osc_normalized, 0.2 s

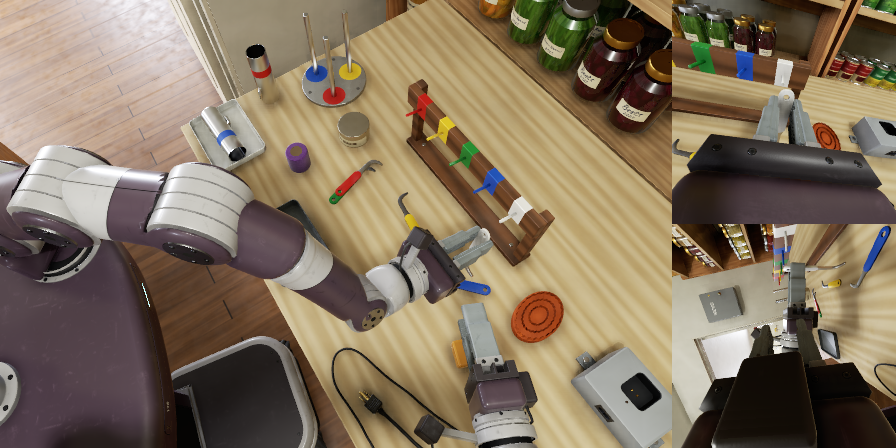R 568 -154 213, 28 94 -18, -4 -17 -98, 35. L 655 -37 153, 96 14 -24, 14 -99 1, 19. Camera 398 -247 831, 8 44 -89, 92 -38 -10

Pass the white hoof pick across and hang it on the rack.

[0.000, 0.000, 0.000, 0.000, 0.000, 0.000, 0.25, 0.053, 0.022, -0.008, 0.000, 0.000, 0.000, 1.00]
